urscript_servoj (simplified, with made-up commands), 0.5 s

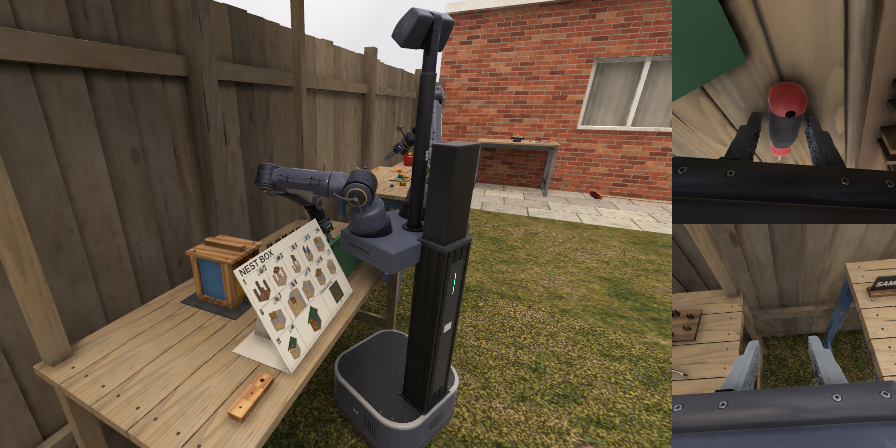R joints 0 19 -49 93 61 57 75, 516 -432 368, 70 33 -64, 43 -90 0, 50. L joints 35 75 42 107 -88 38 -21, 423 72 21, 3 -37 -93, 100 8 0, 46. Torso joints 581. Base. Camera -713 930 641, 73 -59 -35, -63 -78 0
right: servoj([0.0066, 0.3389, -0.8538, 1.6260, 1.0619, 0.9993, 1.3037])
right: rq_move(139)
left: servoj([0.6052, 1.3048, 0.7271, 1.8724, -1.5348, 0.6623, -0.3610])
left: rq_move(147)
set_torso([0.581])
set_base([0.000, 0.000, 0.0000])

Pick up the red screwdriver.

right: servoj([0.0039, 0.3372, -0.8550, 1.6246, 1.0589, 0.9990, 1.3078])
left: servoj([0.8441, 1.4082, 0.8205, 1.8465, -1.3555, 0.5579, -0.7451])
set_torso([0.580])
set_base([0.000, 0.000, -0.0001])
